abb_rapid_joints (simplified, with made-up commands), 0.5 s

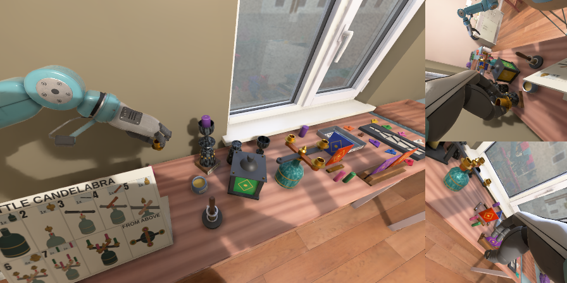R joints 0 55 59 113 64 -97 -29, 378 -592 242, 6 -31 -95, 98 20 0, 31, tips 15 24 125, 22 70 126, 4 70 125. L joints 110 60 -86 116 105 -55 -46, 508 166 265, 40 -2 -91, 5 100 0, 17, tips 14 -30 125, 22 -61 126, 4 -62 125. Torso joints 208. Base. Head 0 42. Camera 195 0 547, 74 0 -67, 0 -100 0
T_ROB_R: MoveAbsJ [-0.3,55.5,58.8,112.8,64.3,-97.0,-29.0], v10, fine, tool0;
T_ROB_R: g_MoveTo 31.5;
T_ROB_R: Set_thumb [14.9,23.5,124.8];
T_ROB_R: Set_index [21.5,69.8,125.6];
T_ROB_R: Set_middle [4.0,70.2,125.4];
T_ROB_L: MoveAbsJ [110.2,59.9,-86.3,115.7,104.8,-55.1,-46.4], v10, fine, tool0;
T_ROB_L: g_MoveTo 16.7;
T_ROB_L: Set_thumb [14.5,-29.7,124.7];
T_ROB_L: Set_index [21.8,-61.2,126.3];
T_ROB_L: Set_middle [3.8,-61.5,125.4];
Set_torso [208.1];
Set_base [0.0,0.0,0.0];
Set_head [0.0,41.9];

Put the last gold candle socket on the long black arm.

T_ROB_R: MoveAbsJ [-0.4,55.4,58.9,112.7,64.3,-97.0,-29.0], v10, fine, tool0;
T_ROB_R: g_MoveTo 31.8;
T_ROB_R: Set_thumb [14.8,23.6,124.8];
T_ROB_R: Set_index [21.6,69.6,125.5];
T_ROB_L: MoveAbsJ [111.3,39.2,-88.1,110.6,97.7,-51.3,-34.5], v300, fine, tool0;
T_ROB_L: g_MoveTo 1.2;
T_ROB_L: Set_thumb [16.5,-42.8,121.7];
T_ROB_L: Set_index [20.8,-50.7,122.7];
T_ROB_L: Set_middle [4.0,-58.0,123.8];
Set_base [0.0,-0.2,0.0];
